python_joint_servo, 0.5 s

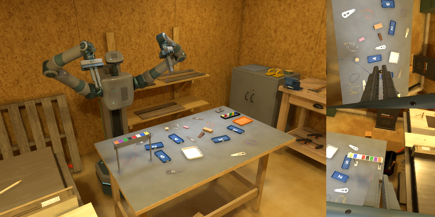R joints 146 43 -107 89 -75 87 43, 640 -302 493, 58 0 -82, 1 -100 0, 9. L joints 140 48 -88 102 108 -104 -26, 534 282 476, 48 0 -88, 87 13 47, 9. Torso joints 592. Base. Camera 1998 -636 909, -80 46 -39, 51 86 -3
right.servo_j([2.546, 0.756, -1.875, 1.558, -1.313, 1.521, 0.749])
right.gripper.move(0.009)
left.servo_j([2.436, 0.832, -1.531, 1.777, 1.878, -1.821, -0.447])
left.gripper.move(0.009)
torso.move(0.592)
base.move(0.000, 0.000, 0.000)

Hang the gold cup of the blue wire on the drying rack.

right.servo_j([2.546, 0.757, -1.875, 1.559, -1.313, 1.522, 0.749])
right.gripper.move(0.006)
left.servo_j([2.371, 0.568, -1.501, 1.747, 1.680, -1.675, -0.864])
left.gripper.move(0.006)
